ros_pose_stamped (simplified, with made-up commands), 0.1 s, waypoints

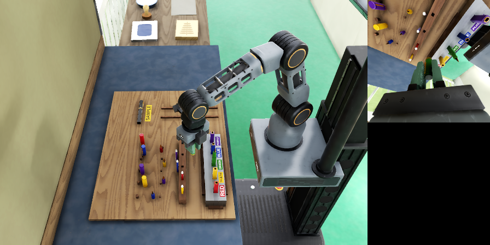R 442 208 197, 0 0 -100, -75 -66 0, 16. Base. Camera 466 934 1088, 0 -68 -73, -100 0 -1
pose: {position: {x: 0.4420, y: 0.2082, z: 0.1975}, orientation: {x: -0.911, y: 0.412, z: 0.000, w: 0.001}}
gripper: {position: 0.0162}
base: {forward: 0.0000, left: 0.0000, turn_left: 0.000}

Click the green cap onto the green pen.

pose: {position: {x: 0.3968, y: 0.1920, z: 0.2062}, orientation: {x: -0.941, y: 0.339, z: 0.002, w: 0.001}}
gripper: {position: 0.0004}
